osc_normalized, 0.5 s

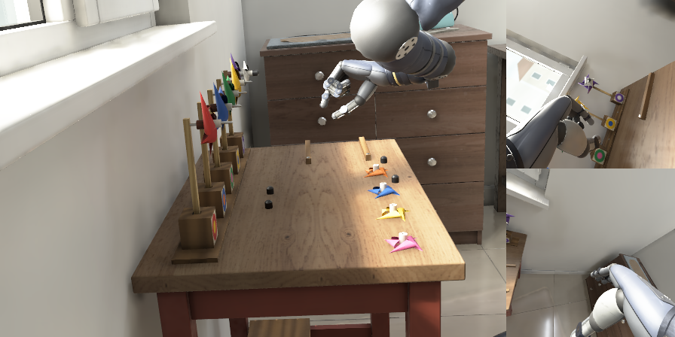R 545 -226 419, 0 0 -100, 100 0 0, 96, tips 15 -12 123, 21 106 124, 4 106 125, -13 107 122, -28 104 102. L 482 218 138, 54 44 -72, -83 14 -53, 11, tips 15 -28 125, 15 -65 125, 6 -44 74, -10 -40 66, -22 -39 59. Base. Camera -214 1243 393, 64 -71 -29, -76 -65 -8

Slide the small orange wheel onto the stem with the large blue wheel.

[0.000, 0.000, 0.000, 0.000, 0.000, 0.000, -1.00, 0.000, 0.000, 0.000, 0.000, 0.000, 0.000, 0.000, 0.000, 0.000, 0.000, 0.000, 0.000, 0.000, 0.000, 0.000, -0.267, -0.103, -0.186, -0.392, 0.369, 0.104, 0.76, 0.000, 0.000, 0.000, 0.000, 0.000, 0.000, 0.000, 0.000, 0.000, 0.000, 0.000, 0.000, 0.000, 0.000, 0.000, 0.000, 0.000, 0.000]
